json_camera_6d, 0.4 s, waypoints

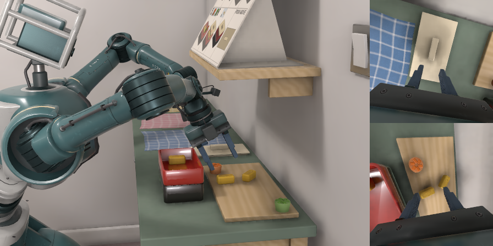R 99 96 1278, 44 85 28, 88 -47 3, 59. L 58 52 1557, 27 92 26, 12 24 -96, 39. Base. Camera 1281, -2 -97 -24
{"right": {"position": [0.099, 0.096, 1.278], "rotation": [-0.156, -0.239, 0.958, 0.883, -0.468, 0.027], "gripper": 0.059}, "left": {"position": [0.058, 0.052, 1.557], "rotation": [0.953, -0.297, 0.050, 0.125, 0.238, -0.963], "gripper": 0.039}, "base": [0.000, 0.000, 0.000]}

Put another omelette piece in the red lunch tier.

{"right": {"position": [0.106, 0.127, 1.273], "rotation": [-0.163, -0.236, 0.958, 0.985, -0.089, 0.146], "gripper": 0.059}, "left": {"position": [0.058, 0.052, 1.557], "rotation": [0.954, -0.297, 0.050, 0.124, 0.238, -0.963], "gripper": 0.039}, "base": [0.000, 0.000, 0.000]}
